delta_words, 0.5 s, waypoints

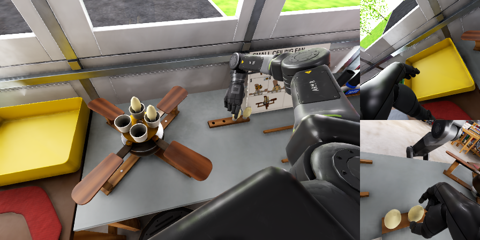R 272 568 485, 22 97 -11, -41 -1 -91, 30, tips 15 16 124, 15 78 125, 6 44 75, -10 40 66, -21 39 59. L -522 316 160, 0 100 0, 47 0 -88, 96, tips 15 12 123, 21 -106 124, 4 -106 125, -13 -107 122, -28 -104 102. Base. Head -28 52. Camera 641, 0 79 61, 100 0 0

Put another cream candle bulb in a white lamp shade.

R right 0 tipaway 1 close 29t501518498i501483498m500500497r500500498l500501498 L right 0 tipaway 0 B500500500 E501500
